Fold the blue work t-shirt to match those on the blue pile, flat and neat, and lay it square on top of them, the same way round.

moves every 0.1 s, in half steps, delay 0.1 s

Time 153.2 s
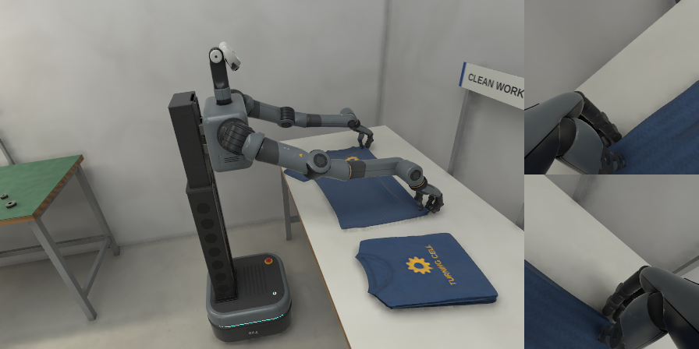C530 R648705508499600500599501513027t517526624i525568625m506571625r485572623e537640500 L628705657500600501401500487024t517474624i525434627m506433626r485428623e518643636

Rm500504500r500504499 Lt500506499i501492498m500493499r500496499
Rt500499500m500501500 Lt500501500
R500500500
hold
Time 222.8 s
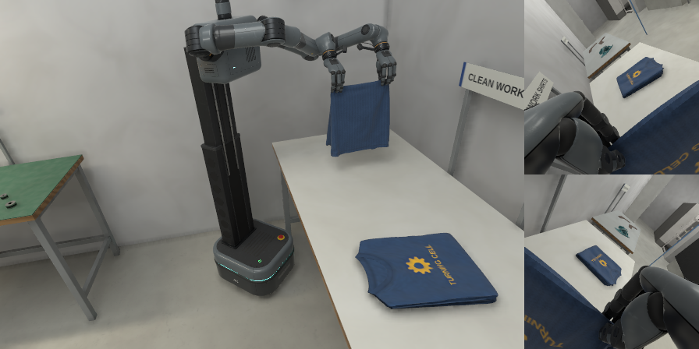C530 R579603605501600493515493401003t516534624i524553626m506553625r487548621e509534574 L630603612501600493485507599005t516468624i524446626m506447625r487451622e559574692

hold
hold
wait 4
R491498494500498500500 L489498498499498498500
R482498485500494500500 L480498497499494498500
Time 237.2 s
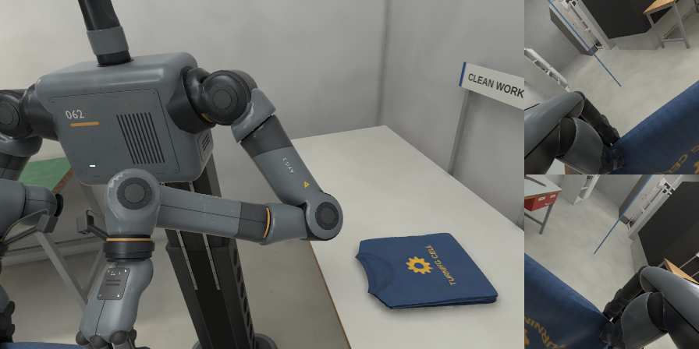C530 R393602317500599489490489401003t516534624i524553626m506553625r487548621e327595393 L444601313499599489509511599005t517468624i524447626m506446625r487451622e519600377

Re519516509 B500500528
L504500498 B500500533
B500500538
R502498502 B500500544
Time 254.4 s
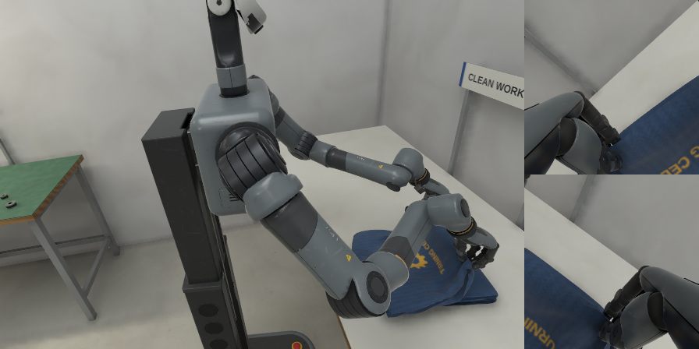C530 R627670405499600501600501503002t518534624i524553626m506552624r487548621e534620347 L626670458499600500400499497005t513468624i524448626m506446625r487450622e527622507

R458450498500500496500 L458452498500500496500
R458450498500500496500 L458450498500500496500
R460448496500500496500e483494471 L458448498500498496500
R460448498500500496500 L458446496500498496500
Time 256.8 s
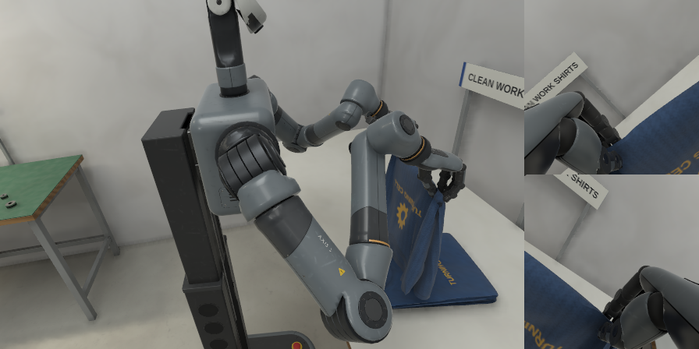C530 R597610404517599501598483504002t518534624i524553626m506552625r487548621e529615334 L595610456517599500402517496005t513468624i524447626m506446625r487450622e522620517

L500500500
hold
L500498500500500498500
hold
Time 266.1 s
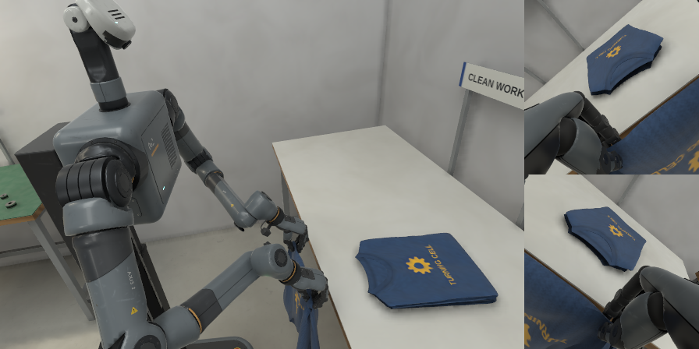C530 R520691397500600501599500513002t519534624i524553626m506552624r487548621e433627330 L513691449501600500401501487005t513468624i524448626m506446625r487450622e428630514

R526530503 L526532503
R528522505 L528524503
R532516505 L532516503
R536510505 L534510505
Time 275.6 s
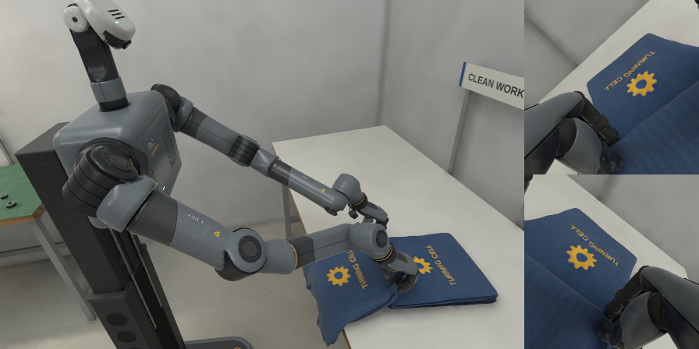C530 R580688404495600501600505503002t518534624i524553626m506552625r487547621e479613368 L579688456496600500400496497005t513468624i524448626m506446625r487450622e476612486

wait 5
B502500500
B508500500
B518500500
B530500500
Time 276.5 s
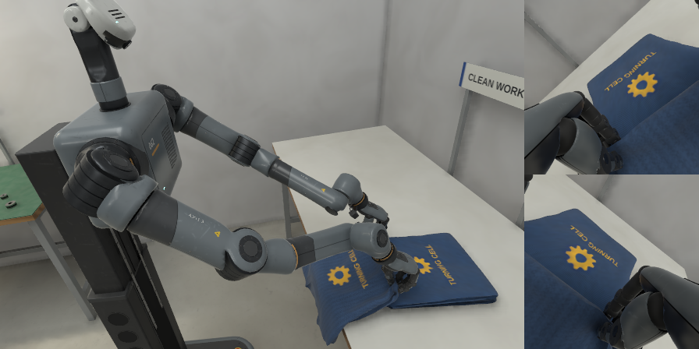C530 R581688404495600501600504503002t518534624i524553626m506552625r487547621e481613368 L580688456496600500400496497005t513468624i524448626m506446625r487450622e477612486

L508506500500500502500 B540500500
B547500500
B552500500
B555500500
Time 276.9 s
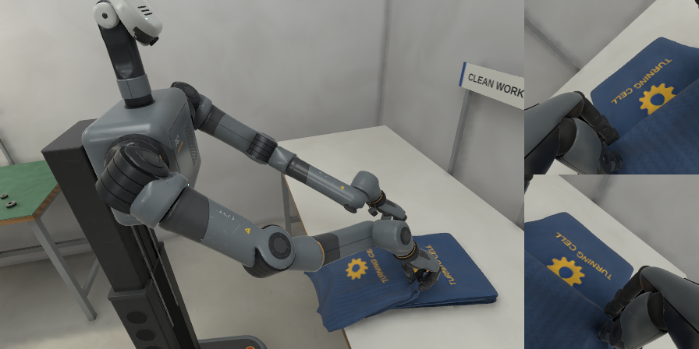C530 R598688405495600501600505503002t518534624i524553626m506552625r487547621e497613369 L597688457496600500400496497005t513468624i524448626m506446625r487450622e494611486

B557500500
B556500500
B553500500
B547500500
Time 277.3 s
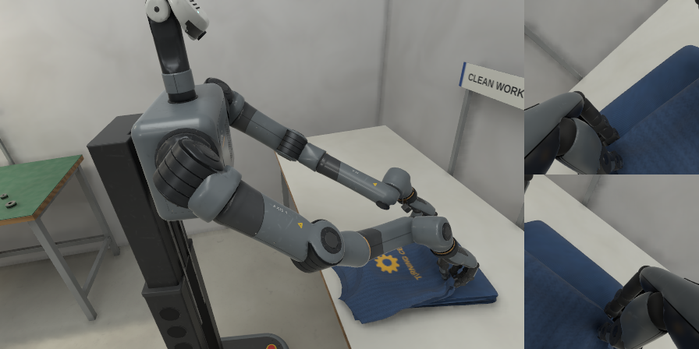C530 R623688406495600501600505503002t518534624i524553626m506552625r487547621e522613370 L621688458495600500400495497005t513468624i524448626m506446625r487450622e518611487

B540500500
B531500500
B520500500
B509500500
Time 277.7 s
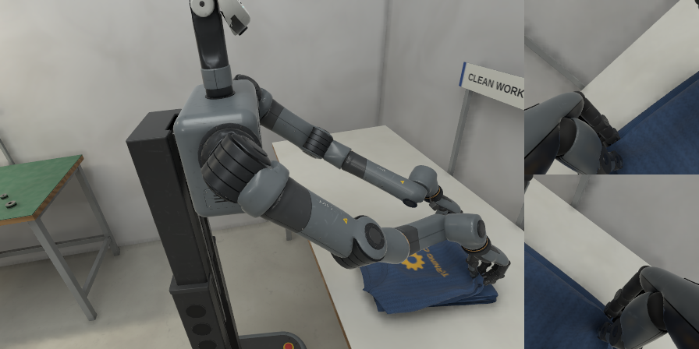C530 R641689407495600501600505503002t518534624i524553626m506552625r487547621e540613370 L640689459495600499400495497005t513468624i524448626m506446625r487450622e536611488

hold
hold
hold
hold
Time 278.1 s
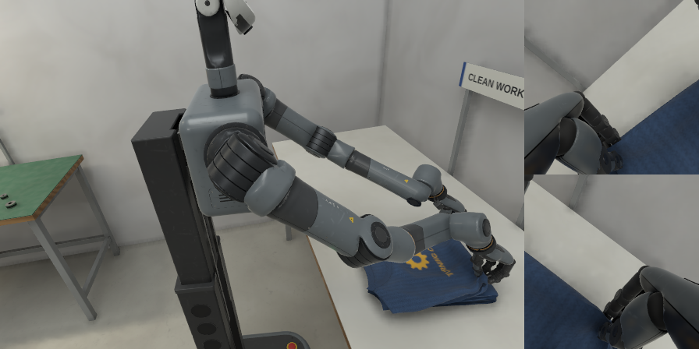C530 R643688407495600501600505503002t518534624i524553626m506552624r487547621e542613371 L641688459495600499400495497005t513468624i524448626m506446625r487450622e539611488

hold
hold
hold
hold
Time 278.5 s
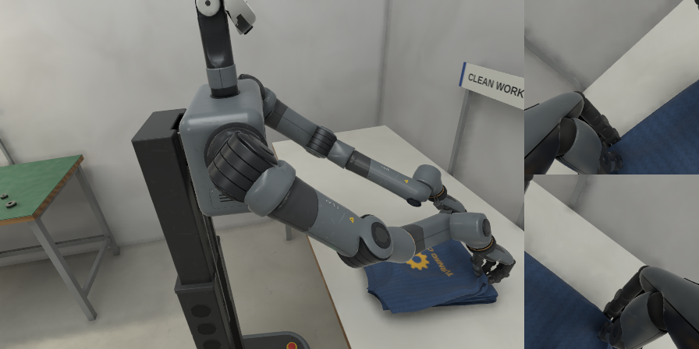C530 R643689407495600501600505503002t518534624i524553626m506552624r487547621e542613370 L642688459495600499400495497005t513468624i524448626m506446625r487450622e539611488

R490488500 L490488500
R482478499 L482478499
R476472497500500498500 L476472501500500498500
R472468499 L472468499
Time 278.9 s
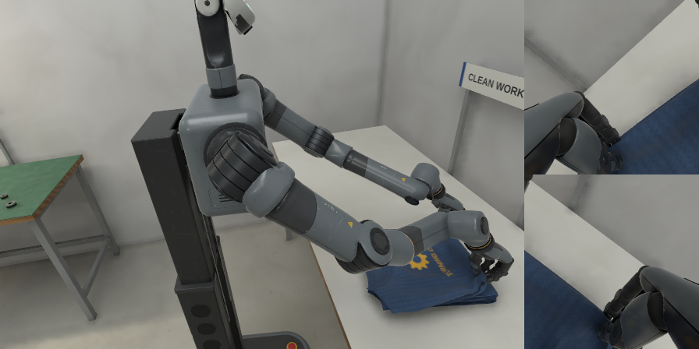C530 R641686407495600501600505503002t518534624i524553626m506552624r487547621e540614367 L640686459496600500400496497005t513468624i524448626m506446625r487450622e537613492

R468464499500500498500 L470466499500500498500
R468462499500500498500 L468462499500500498500
R466462499500500498500 L466460501500500498500
R466460499500500498500 L466458499500500498500
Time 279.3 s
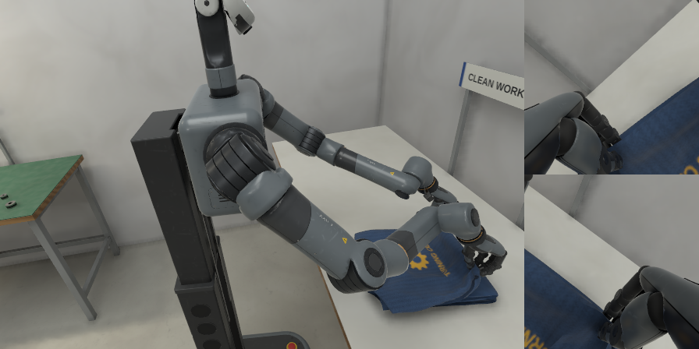C530 R635678406498600501600502503002t518534624i524553626m506552624r487547621e535618358 L633678458498600500400498497005t513468624i524448626m506446625r487450622e531616501

R464456499502500498500 L462458498500500498500
R462454498500500496500 L460454498500500496500
R458454498500500496500 L460452498e477500535
R458450498 L460450498500498496500e479498533
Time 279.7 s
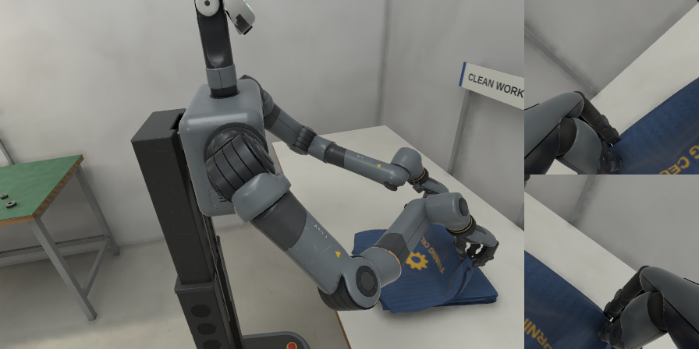C530 R627669406501600501600499503002t518534624i524553626m506552624r487547621e530620350 L625669458501600500400501497005t513468624i524448626m506446625r487450622e525618509

R458450498500498496500 L458450500500498496500
R458450498e481498469 L458450500500500496500
R458448498500500496500e485496471 L458448498
R458446498500500496500 L458446498500500496500
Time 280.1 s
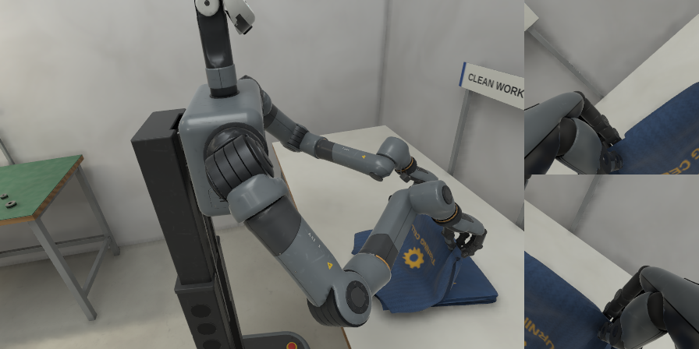C530 R618658406504600501600496504002t518534624i524553626m506552624r487547621e524621343 L616658458505600500400505496005t513468624i524448626m506446625r487450622e520618516

R458446498500500496500 L458446498500500496500
R458446498 L456446498500500498500
R458446498500500498500 L458448498500500498500
R458446498500500498500 L460448498500500498500
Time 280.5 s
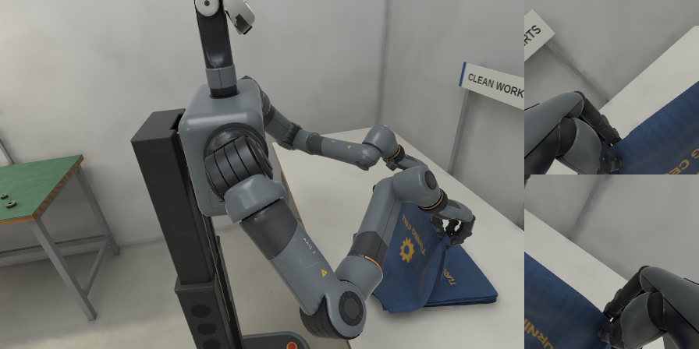C530 R608646406507600501600492504002t518534624i524553626m506552624r487547621e521621339 L607646458508600499400508497005t513468624i524447626m506446625r487450622e515618521

R462448498500500498500 L460448498500500498500
R464448499500500496500 L462448498502500496500
R466448499 L466448499e500490512
R466450499500500498500 L468448499500500498500e504490510
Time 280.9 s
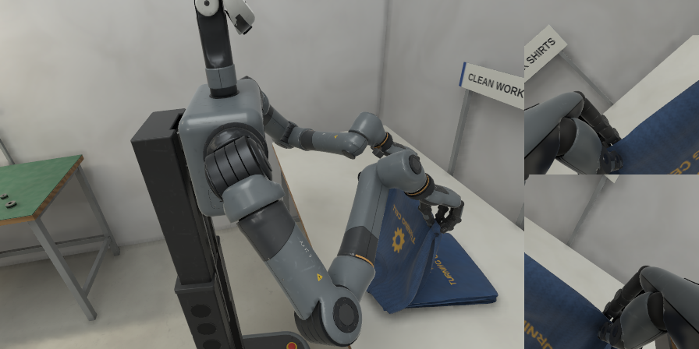C530 R600634405510599502599489504002t518534624i524553626m506552624r487547621e518620336 L598634457511599500401511497005t513468624i524447626m506446625r487450622e513617523

R470452499 L470450499e504494506
R472452497498500498500 L472454499500500498500e506494502
R476452497 L476454499
R478456499500500498500 L476456499
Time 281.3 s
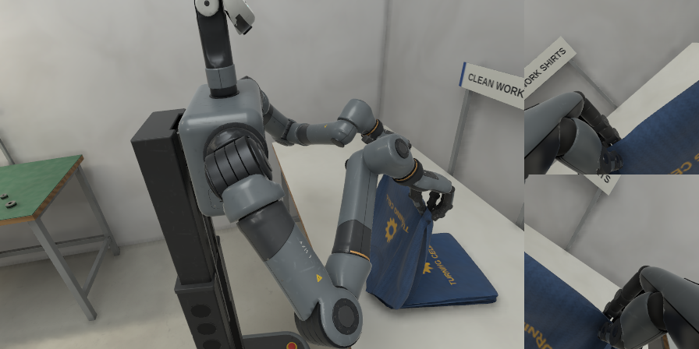C530 R593623405512599502599487504002t518534624i524553626m506552624r487547621e519620335 L591623457513599500401513497005t513468624i524447626m506446625r487450622e513615525

R478460499 L478458499500500498500
R480462499e514490501 L482462499
R484466499 L484466499
R486472499500500498500 L486472499
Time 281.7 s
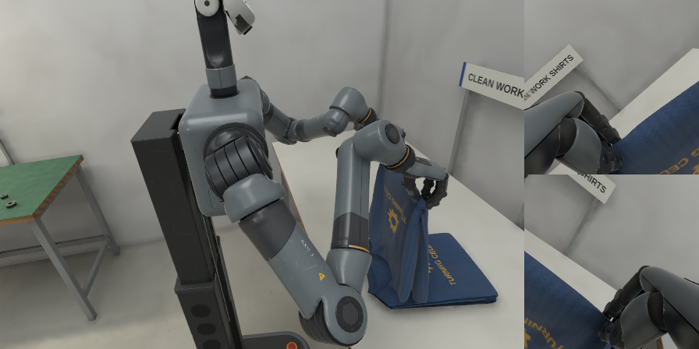C530 R588614405514599502599486504002t518534624i524553626m506552624r487547621e521618335 L586614457514599500401514497005t513468624i524447626m506446625r487450622e515614525

R492482500 L492482500
hold
hold
hold
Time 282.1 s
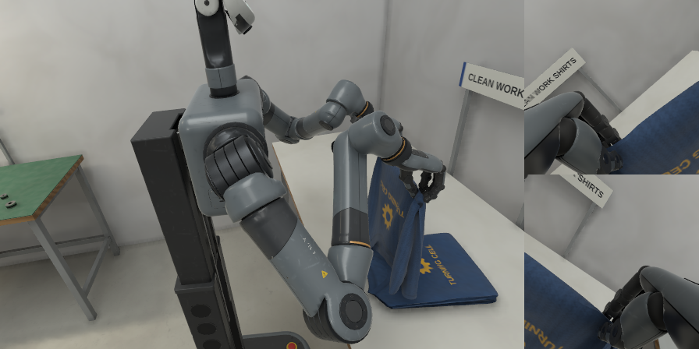C530 R586610405515599502599485504002t518534624i524553626m506552624r487547621e522618336 L584610457514599500401514497005t513468624i524447626m506446625r487450622e517614525

hold
hold
hold
L500500500500500498500
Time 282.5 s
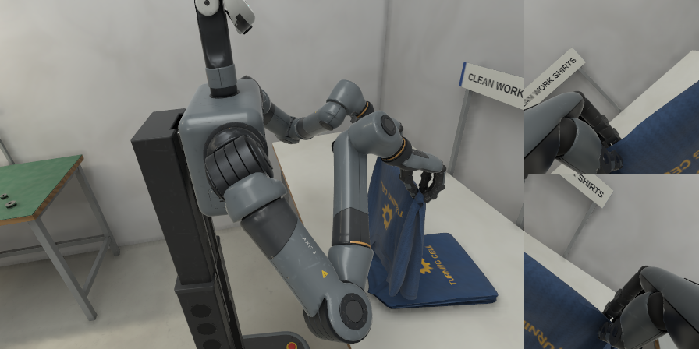C530 R586610405514599502599486504002t518534624i524553626m506552624r487547621e522618336 L585610457514599500401514497005t513468624i524447626m506446625r487450622e517614525

B500500499
B500500494
B500500485
B500500474
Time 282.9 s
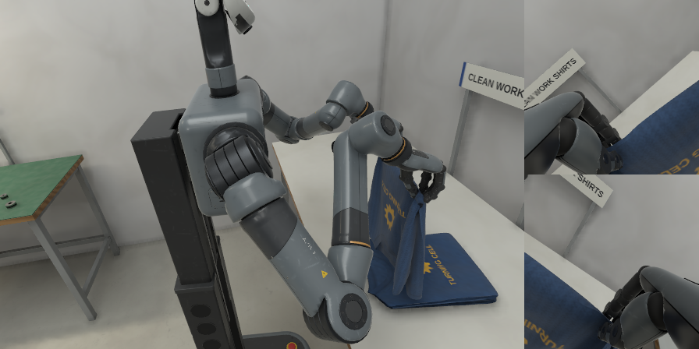C530 R586610404514599502599486504002t518534624i524553626m506552624r487547621e522618336 L585610456515599500401515497005t513468624i524447626m506446625r487450622e517614524

L498498496 B500500465
R498500496 B500500458
R498500496 L500498496 B500500451
B500500445
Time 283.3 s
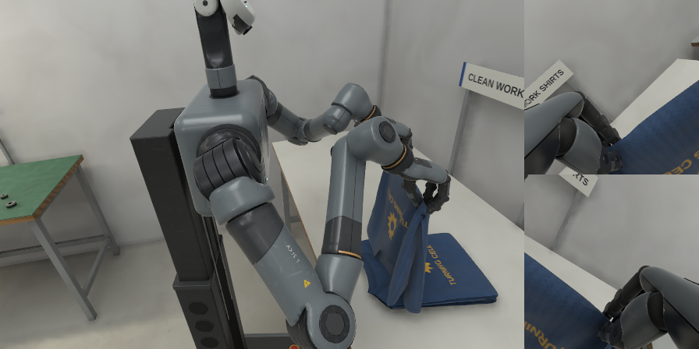C530 R583610392515599500599486494002t518534624i524553626m506552624r487547621e512618330 L587610444514599498401515507005t514468624i524447626m506446625r487450622e526614519

B500500439
B500500433
L500500498 B500500428
R499498496500502500500 B500500424
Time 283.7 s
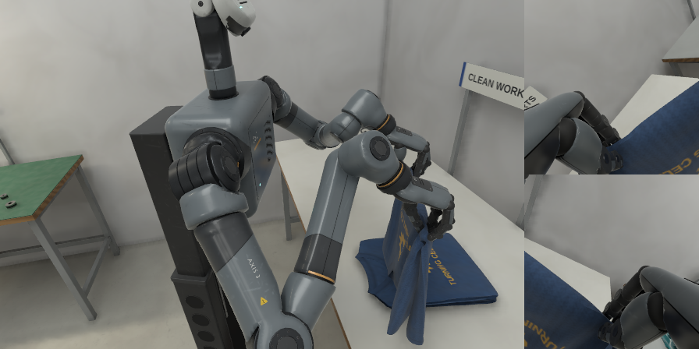C530 R575610371514599498596486476002t518534624i524553626m506552624r487547621e494618323 L588610421514599496404515525005t514468624i524447626m506446625r487450622e542614506

B500500421
B500500419
B500500418
B500500418
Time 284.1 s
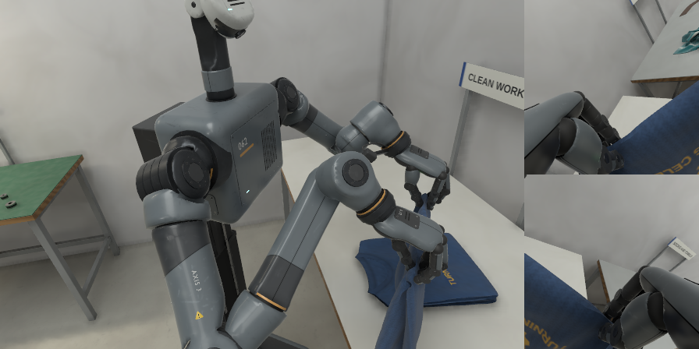C530 R559610346513599494587486453002t518534624i524553626m506552625r487547621e469618319 L584610392512599493413514547005t515468624i524447626m506446625r487451622e559614485

B500500419
R498500501 B500500422
B500500425
B500500429
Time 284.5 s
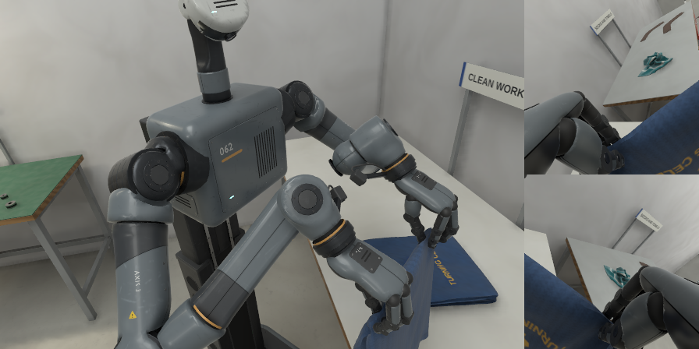C530 R536610325512599491573486433002t517534624i524553626m506553625r487548621e442618321 L572610364510599490427514567005t516468624i524447626m506446625r487451622e570614460

B500500434
R500498503 B500500439
B500500446
L500500503 B500500453
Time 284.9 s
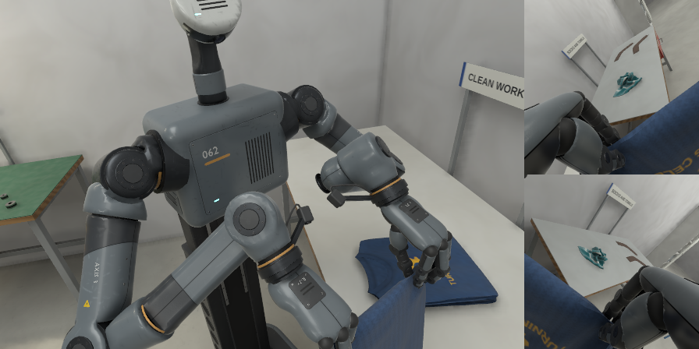C530 R514610313510599489558486420002t517534624i524553626m506553625r487548621e421618328 L556610343508599488442515580004t517467624i524447626m506446625r487451622e575614437

R502500501 B500500461
B500500469
B500500477
L503498502 B500500486
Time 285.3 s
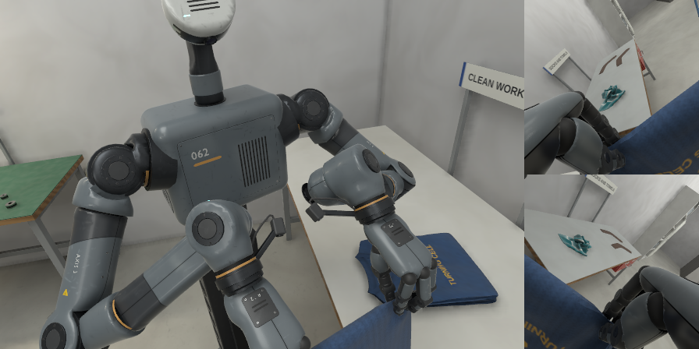C530 R500610307508599488547486413002t517534624i524553626m506553625r487548621e409618334 L545610332506599487453515587004t517467624i524447626m506446625r487451622e575614424

R504498502499498502500 B500500494
B496500500
L501500503 B489500501
B482500501
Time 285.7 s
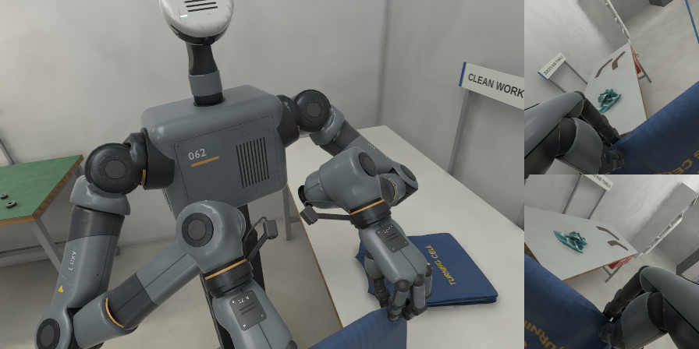C530 R497610307507599488546486412002t517534624i524553626m506553625r487548621e407617335 L543610330506599487455514588004t517467624i524447626m506446625r487451622e575614421

B474500500
B467500500
B460500500
B454500500
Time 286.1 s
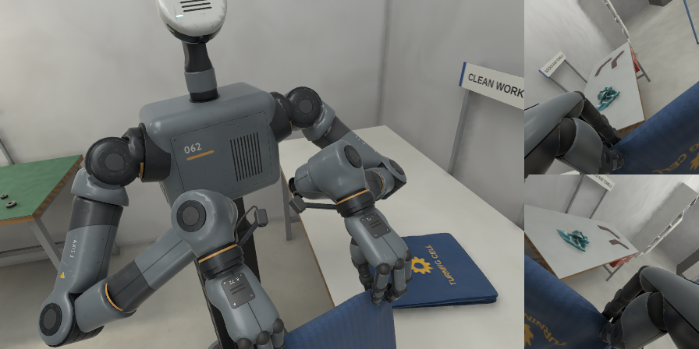C530 R492610316507599488546486412002t517534624i524553626m506553625r487548621e402617345 L538611340506599487455514588004t517467624i524447626m506446625r487451622e570614431

B448500500
B444500500
B440500500
B436500501
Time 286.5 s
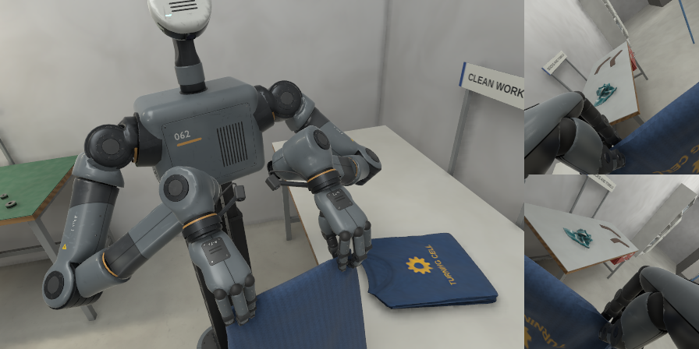C530 R482610336507599488546486412002t517534624i524553626m506553625r487548621e392617365 L528610360506599487455514588004t517467624i524447626m506446625r487451622e560614451

B432500501
B431500500
B430500500
B430500500
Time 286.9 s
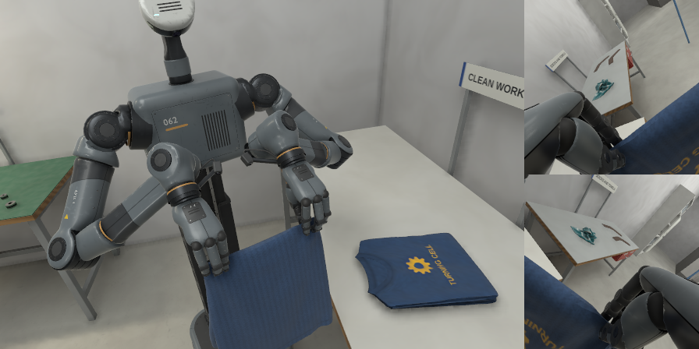C530 R468610363507599488546486412002t517534624i524553626m506553625r487548621e378617391 L514610387506599487455515588004t517467624i524447626m506446625r487451622e546614477

B430500500
B432500500
B434500500
B437500500
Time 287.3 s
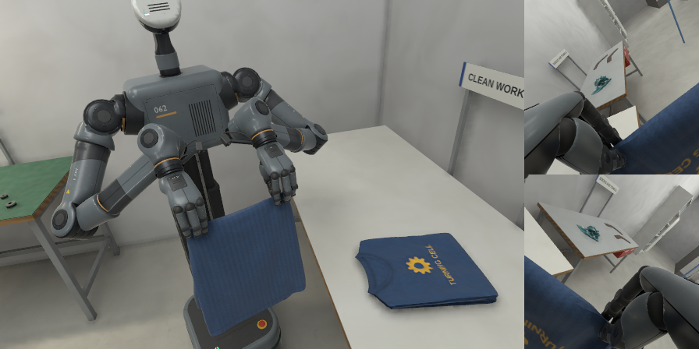C530 R454610390507599487546485413002t517534624i524553626m506553625r487548621e364617418 L500610414506599487455515588004t517467624i524447626m506446625r487451622e532614505

B441500500
B446500501
B451500501
B457500500
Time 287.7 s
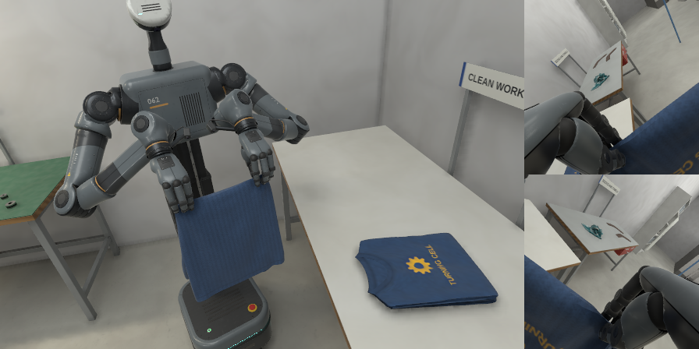C530 R441610414507599487546485413002t517534624i524553626m506553625r487548621e352617442 L487610438506599487455515588004t517467624i524447626m506446625r487451622e520614528

B463500500
B470500500
B477500500
R502502496 B485500500
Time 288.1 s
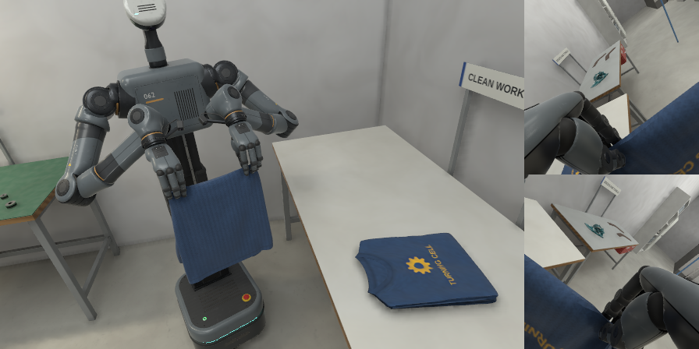C530 R434610429507599487546485413002t517534624i524553626m506553625r487548621e344617456 L480610453506599487455515588004t517467624i524447626m506446625r487451622e512614543

B492500500
B498500502
B500500508
B500500517
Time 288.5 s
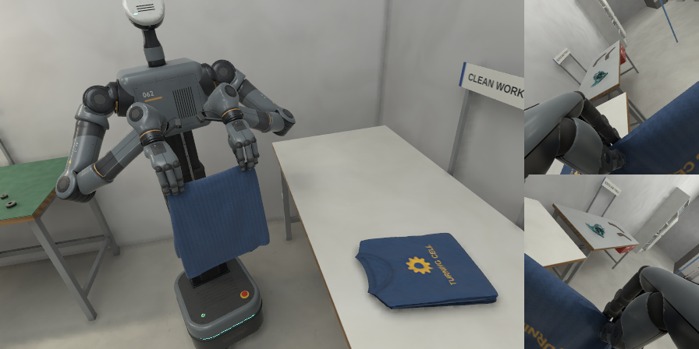C530 R432610433507599487546485413002t517534624i524553626m506553625r487548621e342618460 L478610457506599487455515588004t517467624i524447626m506446625r487451622e510614547

B500500526
L502498505 B500500534
R502498504 B500500541
B500500548
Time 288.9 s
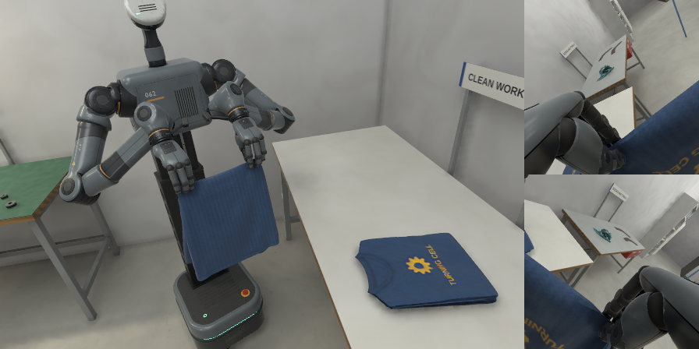C530 R440610435508599488552486416002t517534624i524553626m506553625r487548621e349618456 L485610462507599487448515584004t517467624i524447626m506446625r487451622e510614555

B500500555
R502500501 B500500561
L500498503 B500500565
L500498506500498500500 B500500570
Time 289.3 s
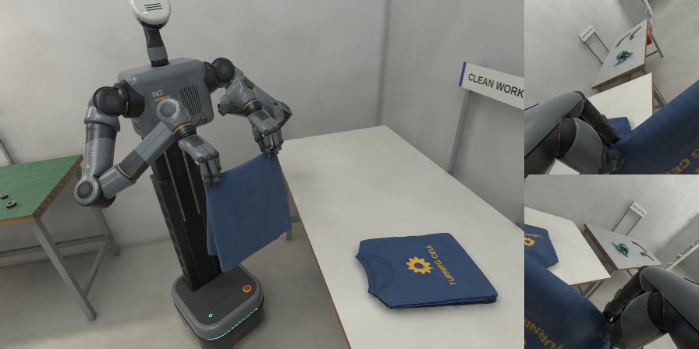C530 R459610443510599490565486426002t517534624i524553626m506553625r487548621e365618450 L498610477509599489435514575004t516467624i524447626m506446625r487451622e508614573

B500500575
B500500578
B500500580
B500500581
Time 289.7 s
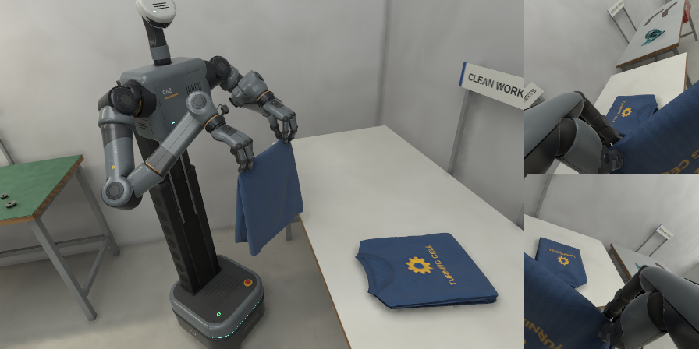C530 R482610460512599492580486442002t517534624i524553626m506553625r487548621e389618445 L512610502511599491420514558004t516467624i524447626m506446625r487451622e500614597

B500500583
B500500582
B500500582
B500500579
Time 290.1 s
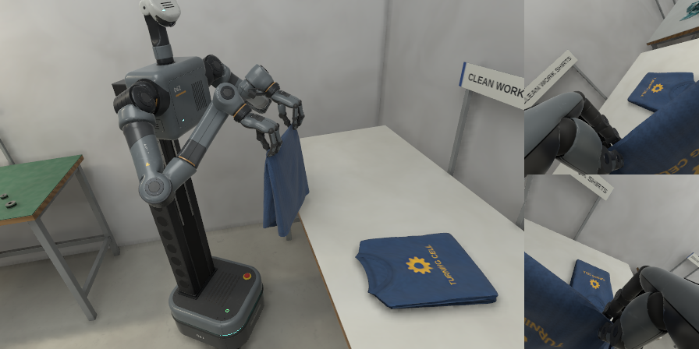C530 R502610483514599495592486464002t518534624i524553626m506553625r487548621e416618446 L521610532513599494408514536004t515467624i524447626m506446625r487451622e486614621

B500500576
B500500573
B500500569
B500500564
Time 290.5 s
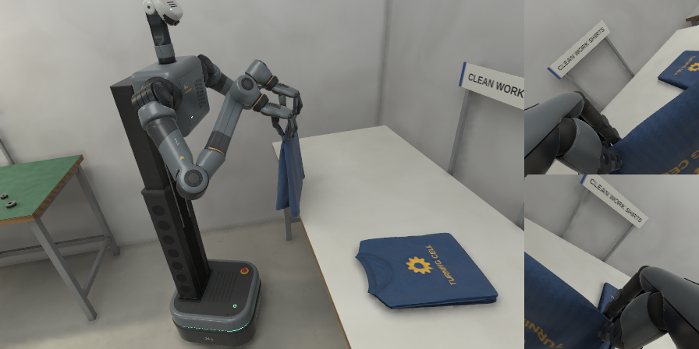C530 R515610509514599498598486486002t518534624i524553626m506553625r487548621e440618453 L523610561514599497402514514004t514467624i524447626m506446625r487451622e467614639

B500500557
B500500550
L500500498 B500500544
B500500537
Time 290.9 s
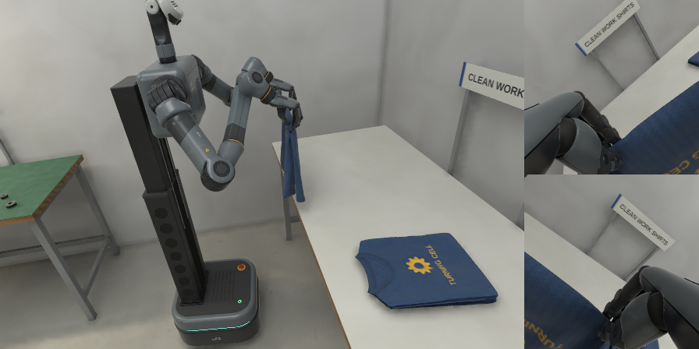C530 R521610531514599501599486504002t518534624i524553626m506553625r487548621e457617462 L519610583514599500401514496004t513467624i524447626m506446625r487451622e451614650

L500498496 B500500529
B500500521
R498500496 B500500513
hold
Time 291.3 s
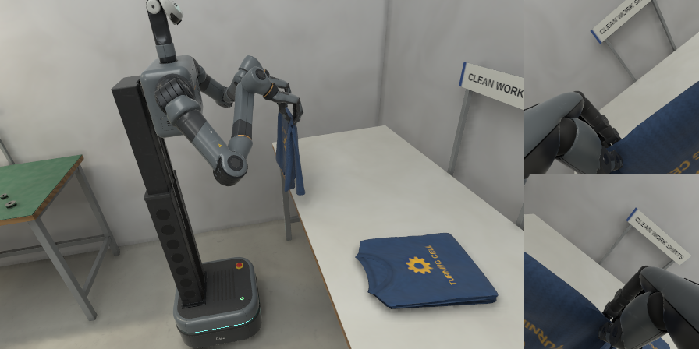C530 R522610543514599502598486514002t518534624i524553626m506553625r487548621e466617468 L516610594514599501402515487004t513467624i524447626m506446625r487451622e441614655

R501498496
R500498498
hold
L500500500
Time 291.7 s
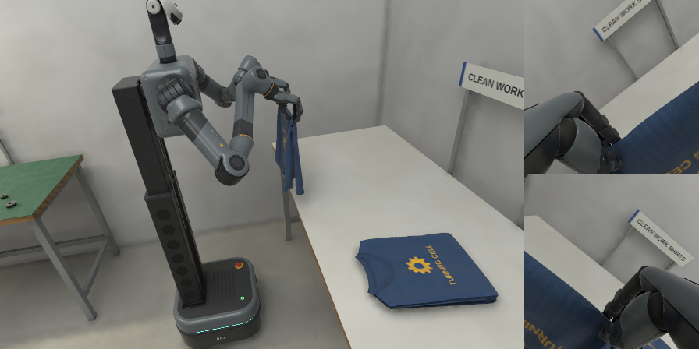C530 R522610543514599503598486514002t518534624i524553626m506553625r487548621e466618468 L515610595514599501402514486004t513467624i524447626m506446625r487451622e440614655

hold
hold
hold
hold
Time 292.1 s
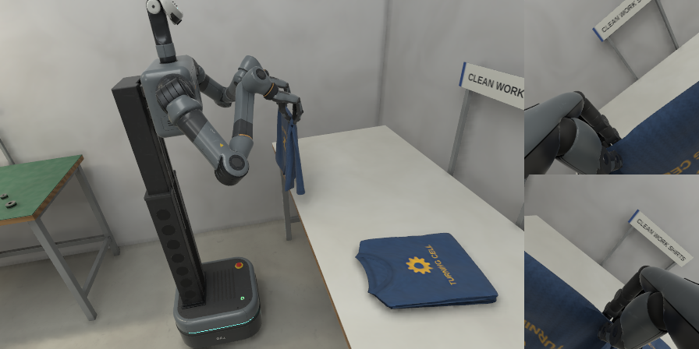C530 R522610543514599503598486514002t518534624i524553626m506553625r487548621e466618468 L515610595514599501402514486004t513467624i524447626m506446625r487451622e441614655

hold
hold
hold
hold
